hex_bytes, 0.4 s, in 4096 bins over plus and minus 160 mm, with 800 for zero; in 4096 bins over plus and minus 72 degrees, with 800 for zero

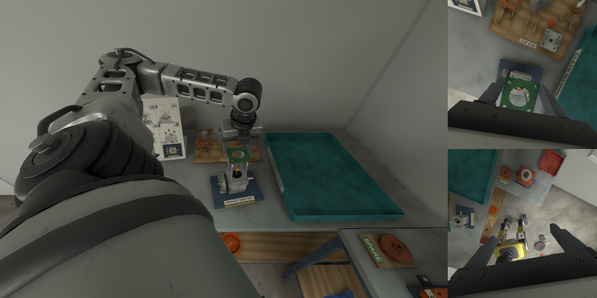R 370 14 -65, 0 100 0, 60 0 -80, 110. L 44 340 383, -5 97 24, 98 0 20, 72. Base. Head 53 42. Camera 554, 0 67 74, 100 0 0

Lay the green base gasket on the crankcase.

8008008008008008000007AD8049198008007FB61C800800800800800
